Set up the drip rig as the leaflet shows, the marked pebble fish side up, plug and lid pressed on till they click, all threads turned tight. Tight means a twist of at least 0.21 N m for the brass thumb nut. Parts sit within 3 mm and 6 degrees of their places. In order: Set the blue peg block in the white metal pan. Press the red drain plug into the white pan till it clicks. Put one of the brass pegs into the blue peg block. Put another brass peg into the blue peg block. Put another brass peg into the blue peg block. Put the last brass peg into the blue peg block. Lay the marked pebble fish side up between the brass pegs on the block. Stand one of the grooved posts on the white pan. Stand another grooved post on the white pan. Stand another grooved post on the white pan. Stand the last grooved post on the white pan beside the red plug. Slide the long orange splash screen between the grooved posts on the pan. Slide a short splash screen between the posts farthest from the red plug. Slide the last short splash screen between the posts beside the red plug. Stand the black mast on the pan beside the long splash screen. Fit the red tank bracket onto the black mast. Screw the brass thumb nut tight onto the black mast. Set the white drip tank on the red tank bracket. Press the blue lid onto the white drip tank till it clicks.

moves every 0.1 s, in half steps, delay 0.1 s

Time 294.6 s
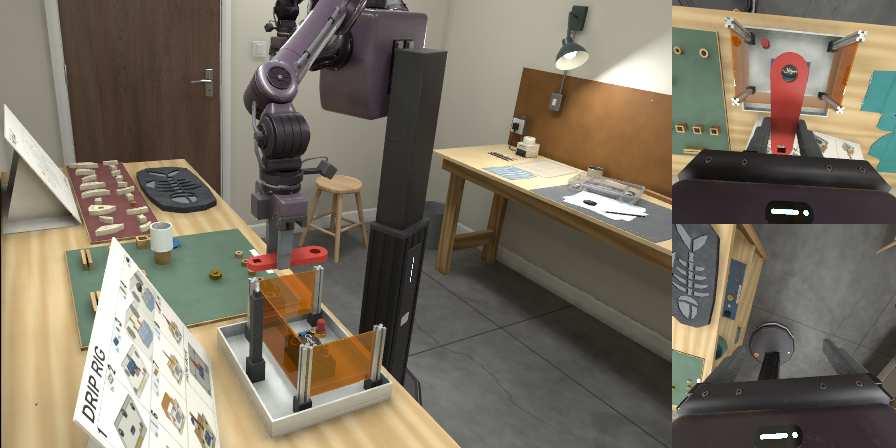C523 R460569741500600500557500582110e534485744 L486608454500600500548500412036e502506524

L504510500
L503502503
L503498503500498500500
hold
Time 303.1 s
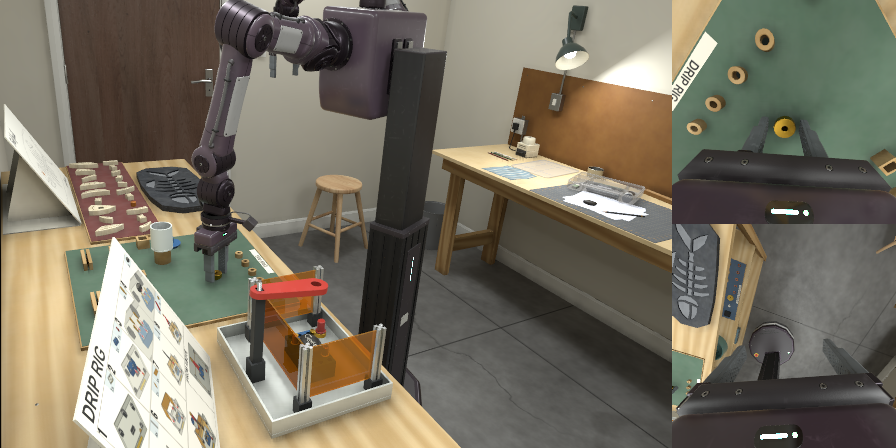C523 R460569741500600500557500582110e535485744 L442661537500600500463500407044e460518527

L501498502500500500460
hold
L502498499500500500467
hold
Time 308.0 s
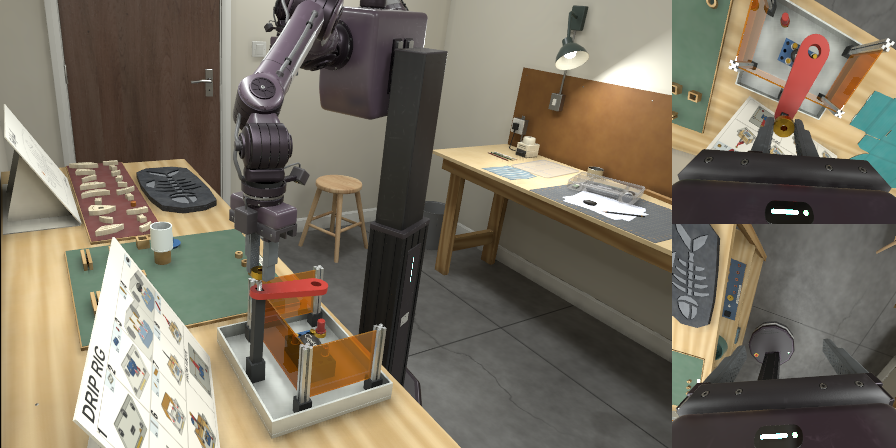C523 R460569741500600500557500582110e534485744 L479610450499600499575500434028e493507523

L503506501
L503508501
L503510501
L503510501
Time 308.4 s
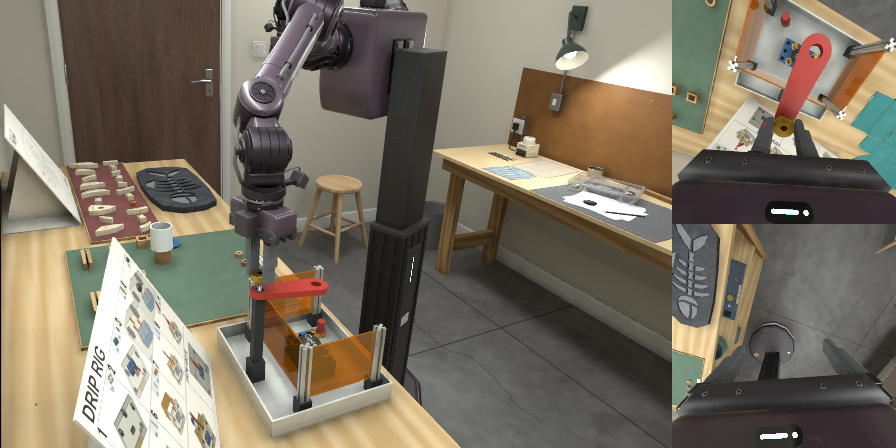C523 R460569741500600500558500582110e534485744 L479612450499600499575500434028e493508523

L503508501
L504508500
L504506500
hold
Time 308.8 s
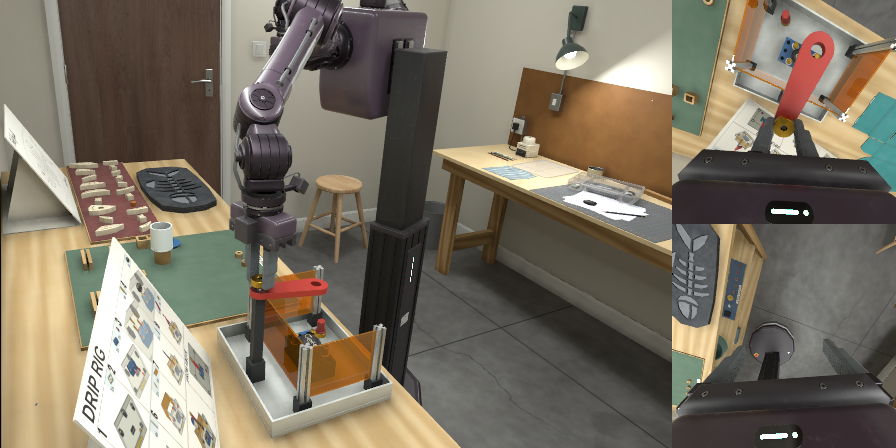C523 R460569741500600500557500582110e534485744 L479614450499600499575501434028e493510522

hold
L501500497
L500500496499506498500
L500500496497542499500
L501500497498582501500
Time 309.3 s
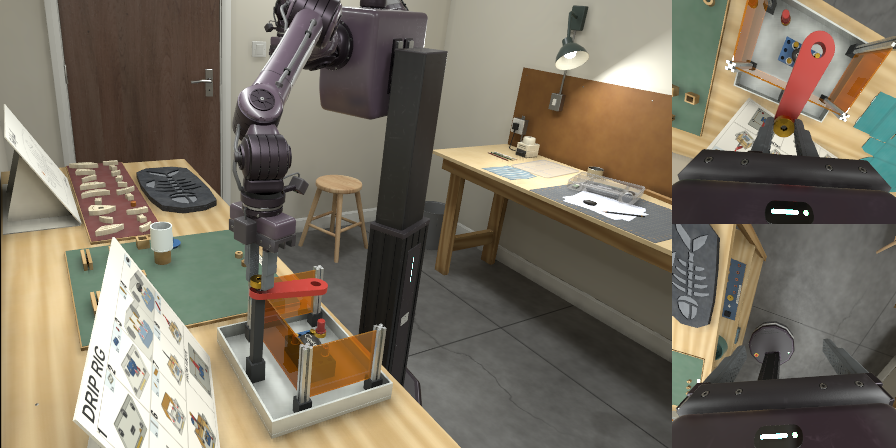C523 R460569741500600500558500582110e534485744 L478614449499600500571500429028e492510522

L502500499498598501500
L503500501498596501500
L503500501498574501500
L503500501498548501500
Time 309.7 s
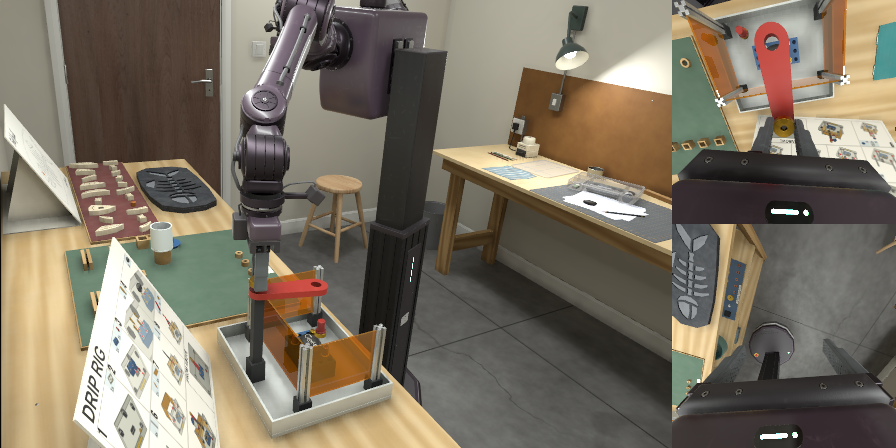C523 R460569741500600500557500582110e534485744 L478614449499600500509500400028e489508523

L503500501498536501500e502502499
L503500501500534500500
L502500499500532500500
L502500499500538500500
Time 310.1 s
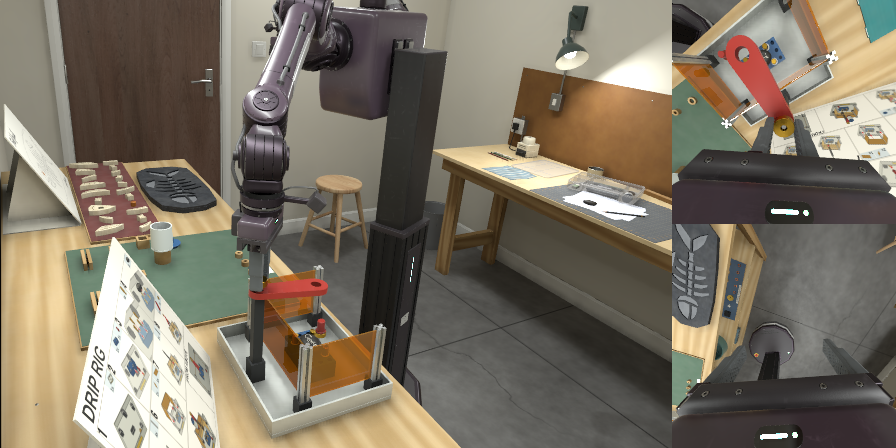C523 R460569741500600500557500582110e534485744 L478614449499600500480499402028e488508523

L503500501498562501500e505504496
L503500501498588501500
L503502501500600500500e500504500
L503502501500602500500
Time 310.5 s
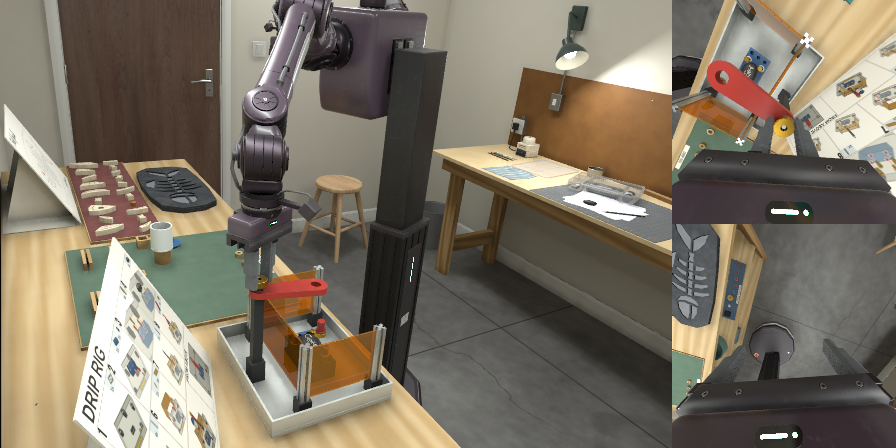C523 R460569741500600500557500582110e534485744 L478614449499600499433499426028e488508523

L503502501500602500500e502504499
L503502501500602500500
L503502501500602500500e502504499
L505502502500602500500
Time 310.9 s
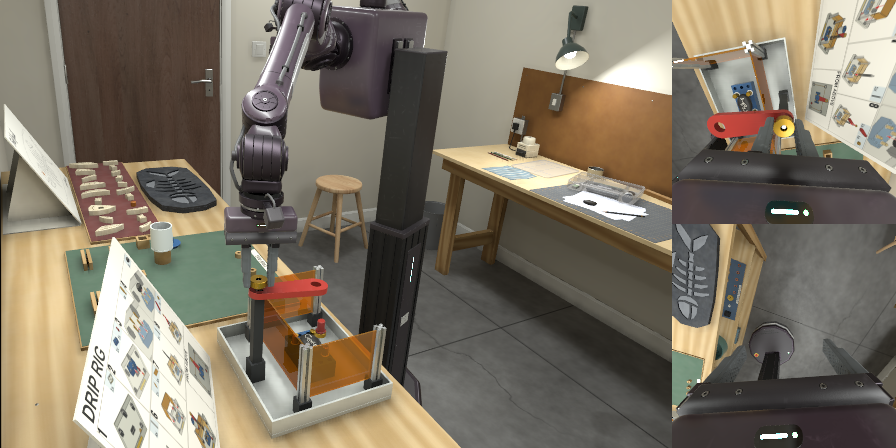C523 R460569741500600500558500582110e534485744 L478614449499600500400499495028e488508523

L505502502500602500500e500504500
L505502502500602500500e502504499
L503502503500602500500e499504498
L503502503500602500500e497502499
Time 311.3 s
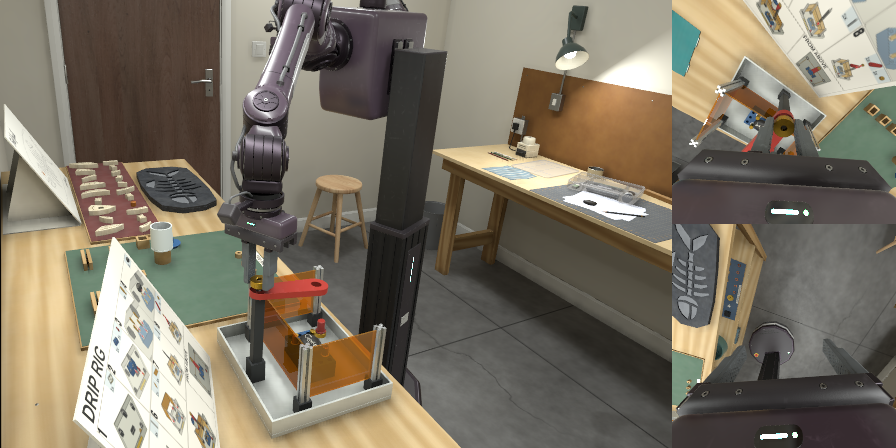C523 R460569741500600500558500582110e534485744 L478614449499600500425500566028e488508523

L503502501499602498500e497504499
L504502500499602498500
L504502500500602500500e499504498
L504502500499602498500e504504498
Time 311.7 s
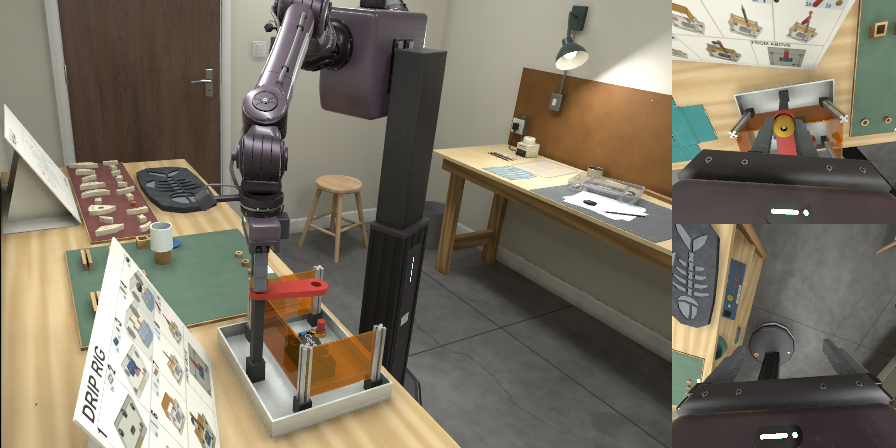C523 R460569741500600500558500582110e534485744 L478614449499600499493500600028e488508523

L504502500499602498500
L504502500499602498500e492500501
L504502500499602498500
L504502500499594498500
